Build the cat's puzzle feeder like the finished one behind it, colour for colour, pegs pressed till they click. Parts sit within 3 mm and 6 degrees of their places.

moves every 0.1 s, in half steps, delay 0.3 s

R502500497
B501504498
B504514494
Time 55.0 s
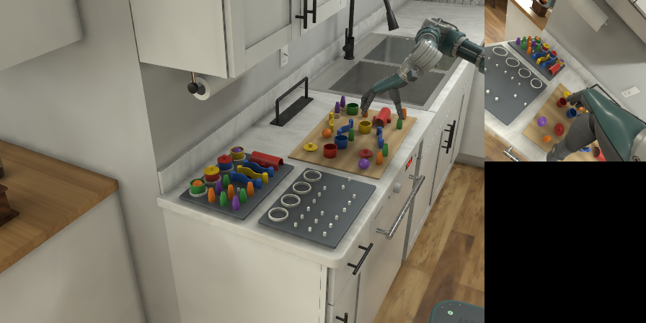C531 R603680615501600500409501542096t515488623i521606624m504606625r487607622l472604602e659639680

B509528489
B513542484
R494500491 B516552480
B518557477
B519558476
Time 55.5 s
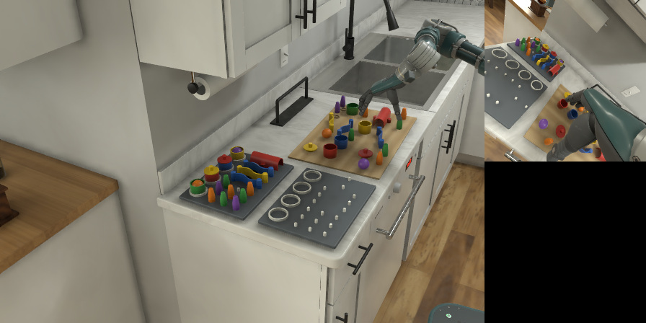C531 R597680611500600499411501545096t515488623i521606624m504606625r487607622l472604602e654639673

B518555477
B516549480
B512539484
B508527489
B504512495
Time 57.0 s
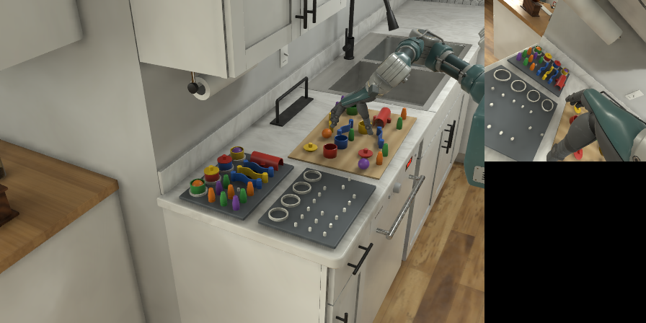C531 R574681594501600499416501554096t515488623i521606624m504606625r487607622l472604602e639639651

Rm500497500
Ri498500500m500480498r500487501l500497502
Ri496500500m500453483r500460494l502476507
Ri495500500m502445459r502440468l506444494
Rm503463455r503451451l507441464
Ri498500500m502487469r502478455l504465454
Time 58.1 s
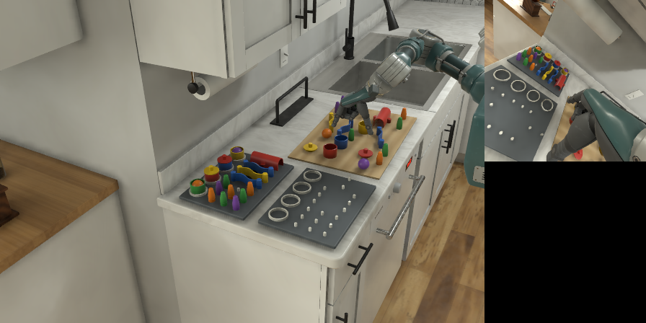C531 R575680594501600499416501554072t515488623i515605624m506544575r490540568l478539563e639639651

R506508487493498495500
R507512483487496494500
R510514475481494492500e508508506
R514516469476494489500e510508507
R517516461472494488500e512514511
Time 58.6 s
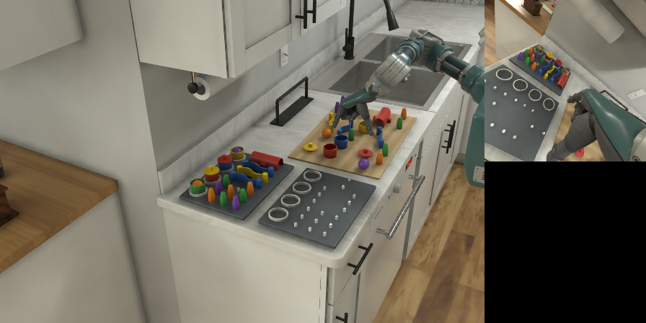C531 R575682592503600496415505553072t515488623i515606624m506544575r490540566l479539560e639641651

R519516455466492486500e512522511
R522512450461492483500e514522512
R526506445455494481500e515526513
R528498439449496482500e516526511
R526488435442498482500e521528515
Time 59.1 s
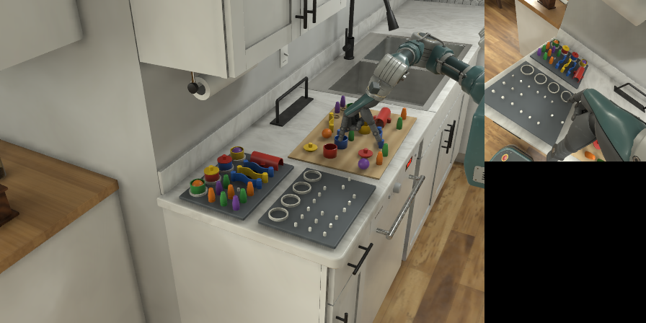C531 R580686582515594471414527544072t515488623i515606624m506544575r490540566l479539560e642644653

R524474434438500481500e523532516
R520460436433502481500e521532512
R514446444429506480500e527532514
R505430455424512479500e527538514
R493416468423518478500e528538512
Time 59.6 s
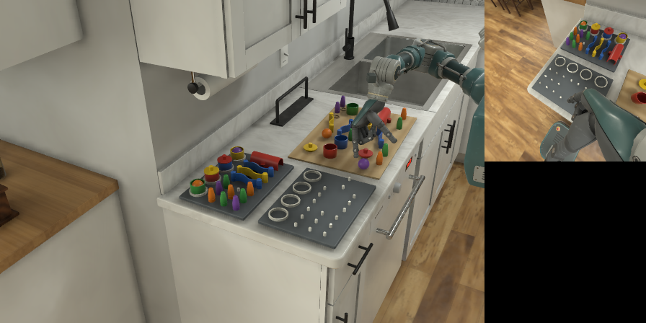C531 R587681565530564429421558519072t515488623i515606624m506544575r490540566l479539560e646651656

R480408484420524479500e533538513
R464404507418530478500e534538511
R451404532418534475500e535538509
R439408557420540471500e538538509
R428422584421546470500e540538508
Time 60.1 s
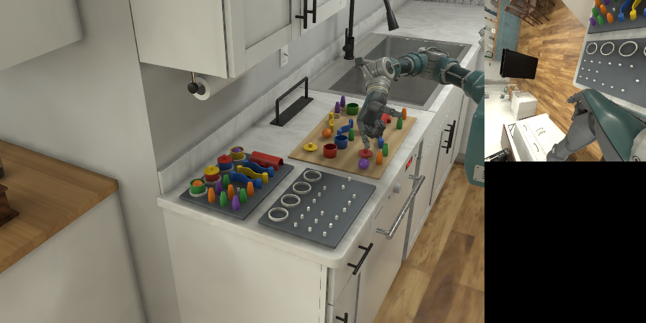C531 R585658555522497402434573483072t515488623i515606624m506544575r490540566l479539560e654660659

R420444608422550465500e539534507
R417468630425552460500e541534507
R420496647429554456500e541532504
R428526657433556453500e544530504
R440558660436556448500
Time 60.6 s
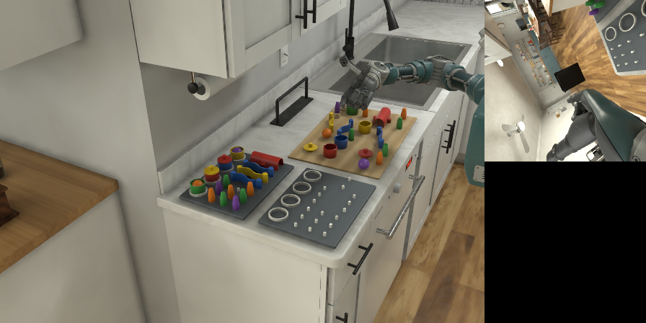C531 R564636578474433431441568456072t515488623i515606624m506544575r490540566l479539560e663668661

R452580664438556445500e540524501
R460590681433558442500e532516500
R466586707424564440500e516500501
R482576723417570445500e503490502
R508572710413570450500e496488502
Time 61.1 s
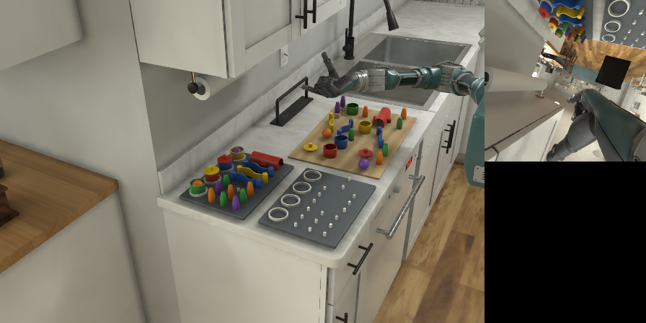C531 R546649625423437502446564446072t515488623i515606624m506544575r490540566l479539560e673674662

R534572679413566454500e496486502
R554570644414560460500
R566566609416554464500
R571558576418550468500
R574548548421544470500
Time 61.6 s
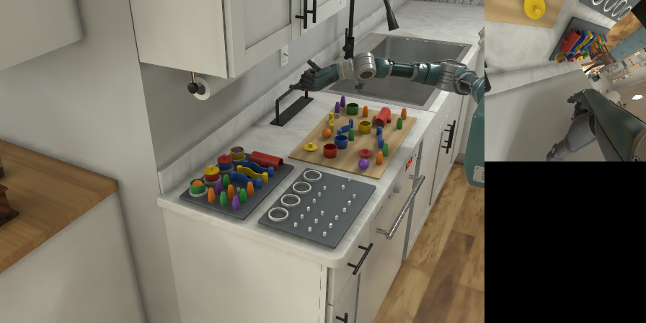C531 R548673682433508573437545437072t515488623i515606624m506544575r490540566l479539560e674671663

R571536524426538473500
R566524507431532477500
R559512495436526480500
R553504486440520481500
R549496483448516484500
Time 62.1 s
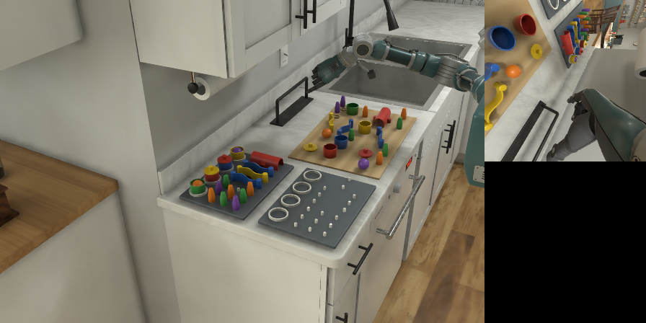C531 R568689697474575562420520443072t515488623i515606624m506544575r490540566l479539560e674667663

R541490480454514485500
R535486481461510490500
R530486482467506492500
R525488485474504492500
R518488488480504494500
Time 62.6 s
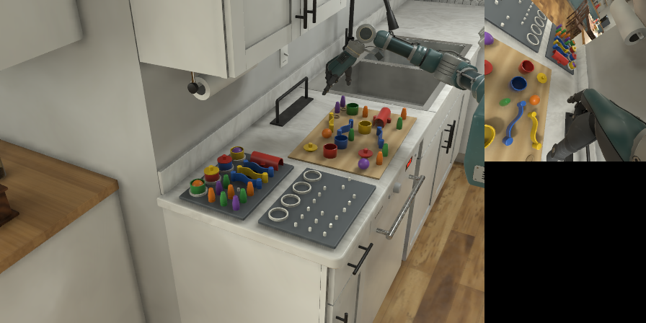C531 R582690693495598520413505451072t515488623i515606624m506544575r490540566l479539560e673666663

R512492489486502495500
hold
R503498495
R501498496500502500500
hold
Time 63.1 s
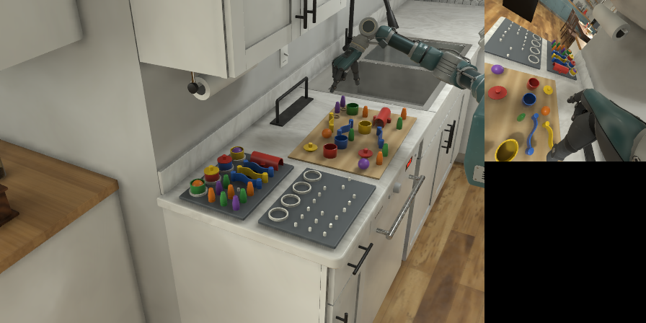C531 R587688689500600500412500453072t515488623i515606624m506544575r490540566l479539560e672665663

hold
hold
hold
R502498494
hold
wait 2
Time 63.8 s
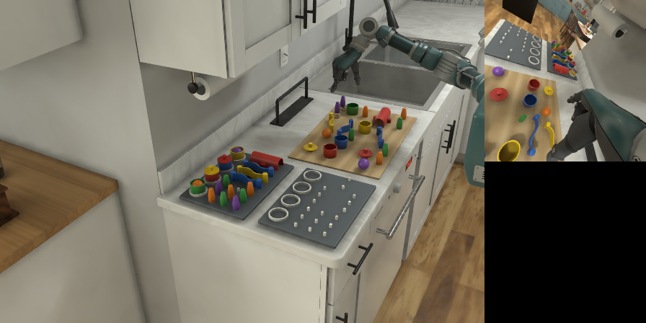C531 R587687689500600500411500454072t515488623i515606624m506544575r490540566l479539560e673665663

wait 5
R523498494t500505501i500495501
R548498494t500511502i500490502
R575504494t500512501i500488501e574500502
R583516492t500512500i500487500
R572546494t500510500i500489500
R549574495t500504500i500495500
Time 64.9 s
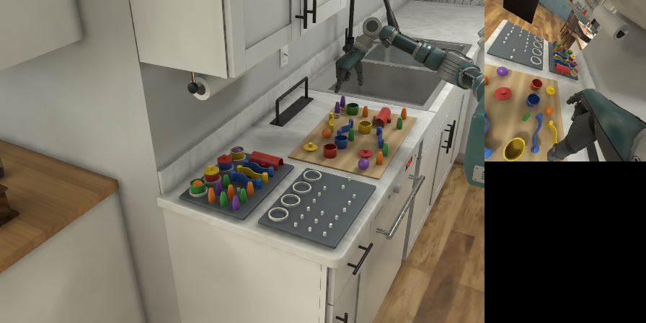C531 R594687688500600500411500453060t515496625i515598625m506544575r490540566l479539560e683665664

R528590495t500505500i500497500
R515590496t500510500i500489500m500500499r500500499l500501499
R508574496t499500500i500498500m500500499
R505552496t500505500i500495500
R502526497t500498500i500505500m500500501
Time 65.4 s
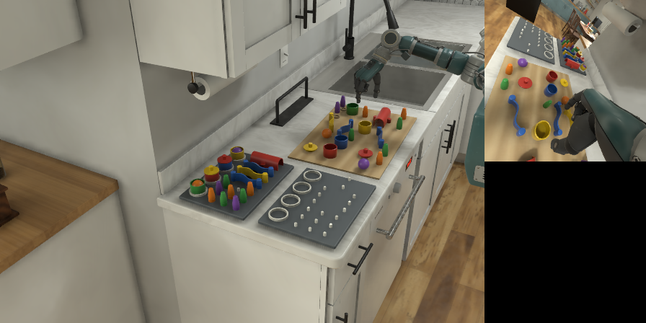C531 R608704687500600500411500454041t515508625i515584625m506544574r490540566l479539560e698670662

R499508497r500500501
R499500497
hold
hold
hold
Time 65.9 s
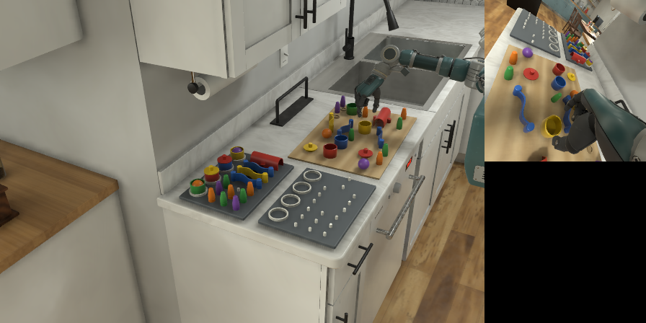C531 R609714687500600500411500454038t515511625i515583626m506544575r490540566l478540559e699671661

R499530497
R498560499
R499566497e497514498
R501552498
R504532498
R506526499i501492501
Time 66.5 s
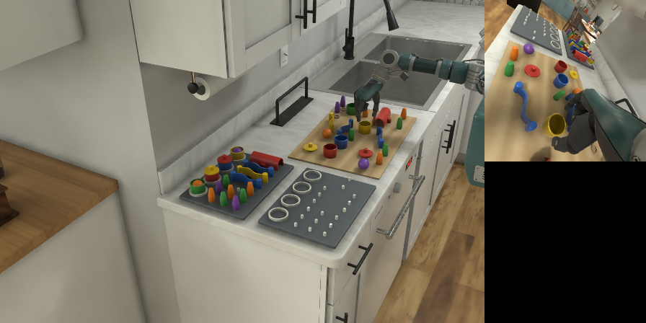C531 R609723688500600500411500453039t515510625i515584626m506544575r490540566l478540559e698674661

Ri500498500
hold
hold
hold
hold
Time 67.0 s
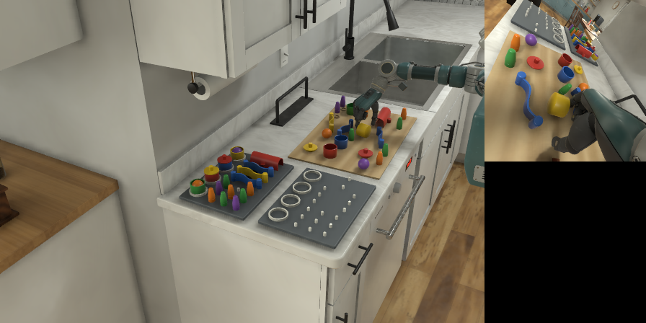C531 R609728688500600500411500454039t515510625i515583626m506544575r490540566l478540559e698675661

R501484496
R501466496
R502450497
R502446497
R501452496
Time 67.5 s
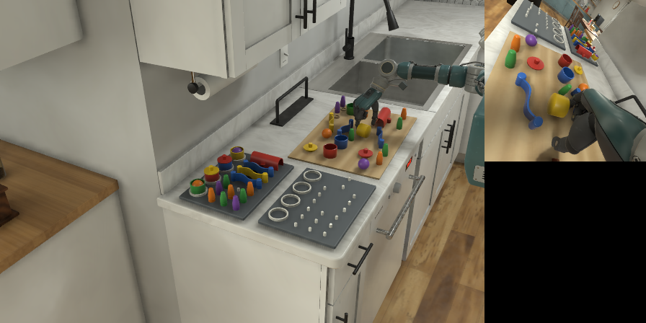C531 R609726688500600500411500453039t515510625i515584625m506544575r490540566l478540559e699674661

R501462496
R501478496
hold
hold
hold
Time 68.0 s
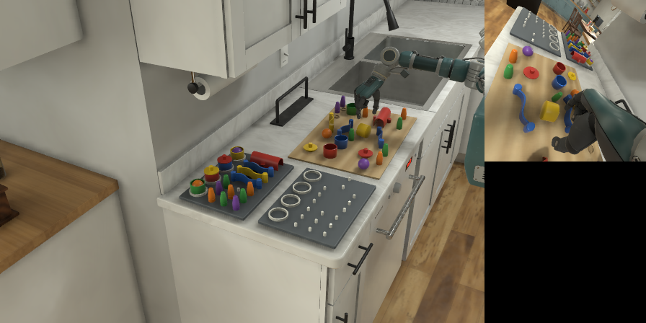C531 R609714687500600500411500454039t515510625i515584625m506544575r490540566l478540559e699671661

hold
R489498485499506502500t500504500i500495500
R475498473499514502500t500509500i500489500
R469498467500524500500t500510500i500488500
R469498467501532498500t500510500i500489500
R469498467500534500500t500509500i500494500
R468498468502536501500t500504499i500494499m500500499
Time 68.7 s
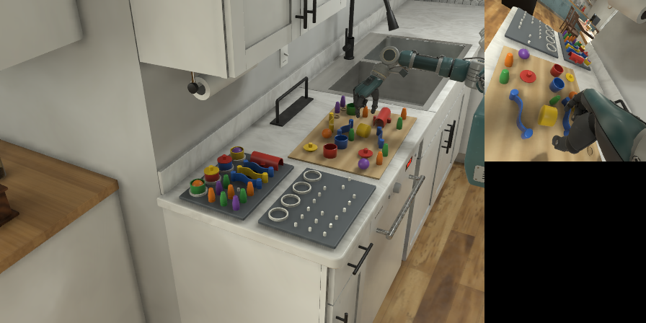C531 R606714684500600499408500460029t515516625i515576626m506544575r490540566l478540559e699671661

R471502468502536501500t502522493i503476492m500500497r500500498l501500499
R471504468499534502500t500503499i500497499m499500500r500500499l501500500
R473508469499528502500t501514496i502489496m500500499r500500498l500500499
R477514474500520500500t499491503i498513504m500500501r500500501l500499501
R487510484500512500500m500500501e494500501
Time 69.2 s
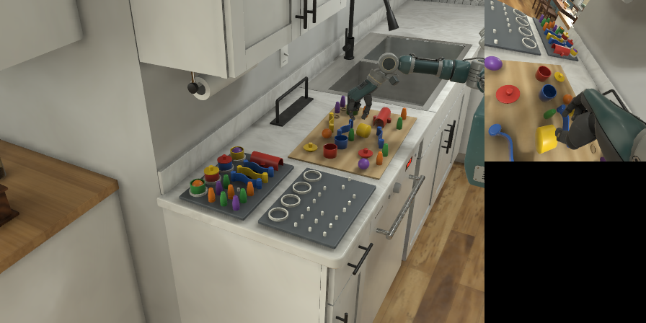C531 R597715676500600500400500491000t516535622i517554622m506544573r490540565l479540559e700671661

Rl500500501e499494502
hold
Ri500501500
hold
hold
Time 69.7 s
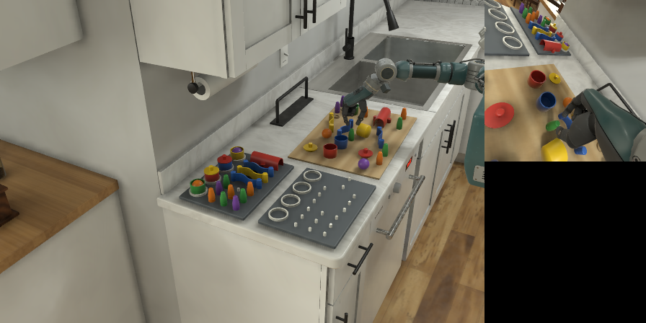C531 R593717673500600500400500504013t515527624i515566626m506544574r490540566l479539560e698671661

hold
R499522497
R498542496
R498546496
R499534497
R502518497
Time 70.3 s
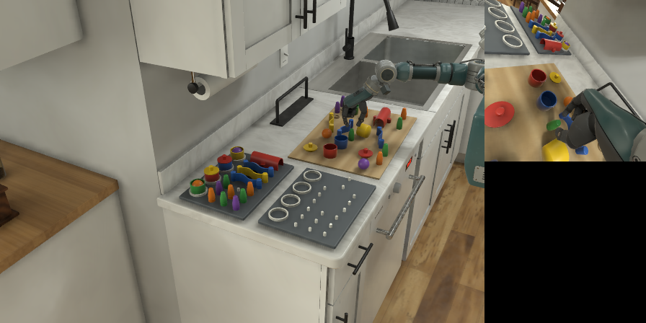C531 R593721672500600500400500504014t515527624i515567625m506544574r490540566l478539560e698673661

R502504497
hold
hold
hold
Rt500506500i500495500
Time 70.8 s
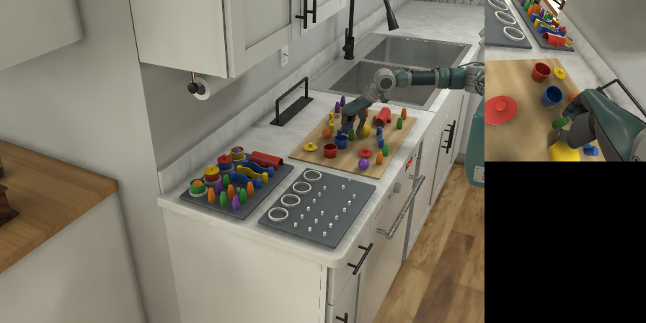C531 R593726672500600500400500504014t515527624i515567625m506544574r490540566l478539560e698674661

R500498500
Rt500505500i500495500
Rt500505500i501494500
Rt500503499i500496499
Rt501507498i501493498m500500498r500500498l501500498
Rt501510496i501490496m500500497r500500497
R501496496m500500497r500500497l501500497
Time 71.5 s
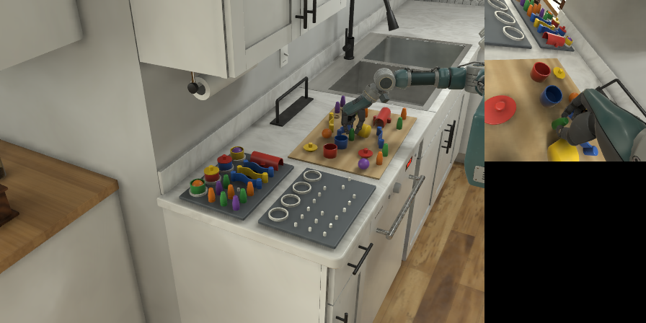C531 R593726673500600500400500504006t515532625i516562626m506544574r490540566l478539560e698674661

R498474492t501512497i502489497m500500497r500500497
R494448484m500500497r500500497l501500497
R482434459500498500500i502489497m500500497r500500497
R468438430500496500500m500500497r500500497l500500498
R456454409500494500500t501512496i502488496m500500497r500500497l500500498
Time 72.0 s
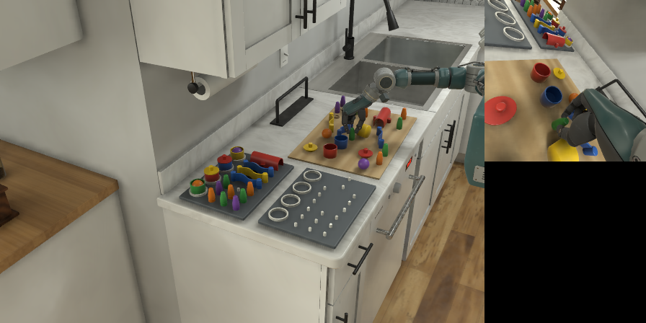C531 R593723672500600500400500504005t515532624i516560626m506544571r490540562l479539556e698673661

R453474399500494500500m500500497l500500498
R452488397500496500500
R454494395500496500500i501488496m500500497r499501498l500501499e437512500
R452498394500496500500
R452498394500494500500
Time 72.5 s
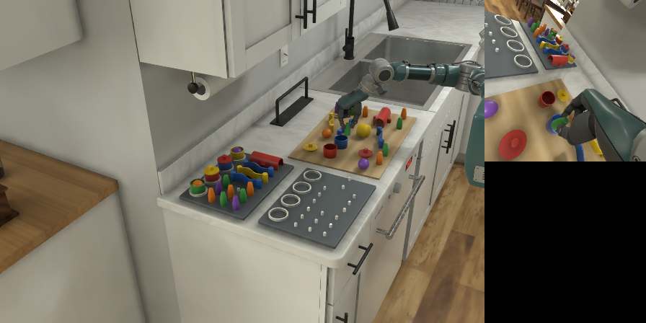C531 R583711652500600500400500500005t515533624i516560626m506544566r491540558l479539553e686675662

R452500394m500501499r500502499l500501499
R452498397500496500500
R452500397500496500500
R452500397501494503500
R454498395e415510465
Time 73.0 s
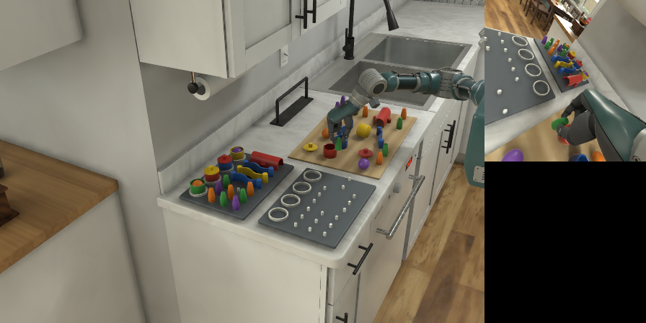C531 R569711624500600500400500496005t515533624i516560626m506545563r490542556l478541551e664679659

R454498395500496500500e411502460
R451498395500496500500
R452500397500494500500
R452502397
R452504397500496500500
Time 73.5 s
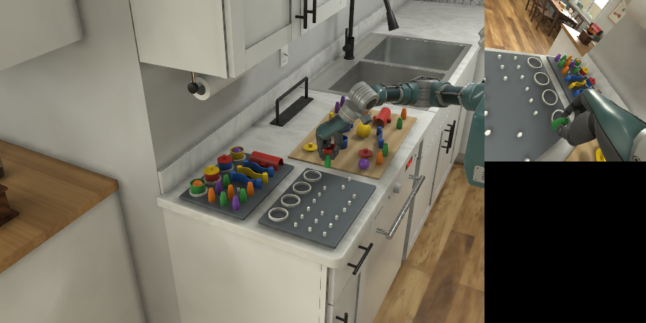C531 R556711597500600500400500492005t515533624i516560626m506545563r490542556l478541551e640682649

R454514398500496500500
R458524406499496502500e441506435
R471536429499496502500
R482538459
R494526481
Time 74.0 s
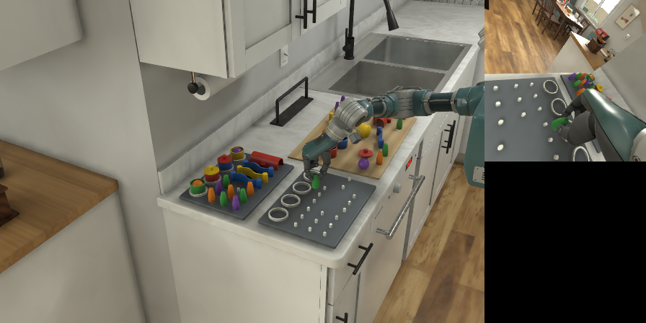C531 R543713570500600500401500488005t515533624i516560626m506545563r490542556l478541551e620684632

hold
R501500498
hold
hold
hold
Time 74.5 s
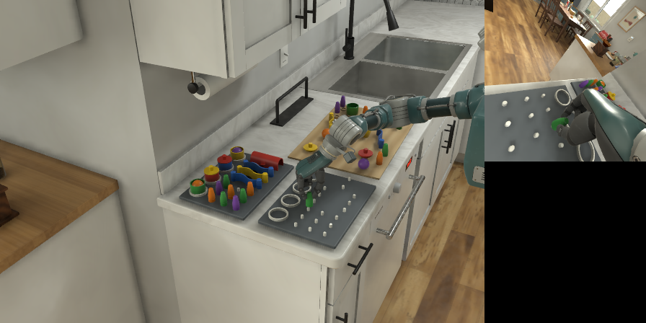C531 R540719562500600500401500486005t515533624i516560626m506545563r490542556l478541551e618686628

hold
hold
R500500500
hold
R501500498
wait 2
R498504499
R497510498
R497516498
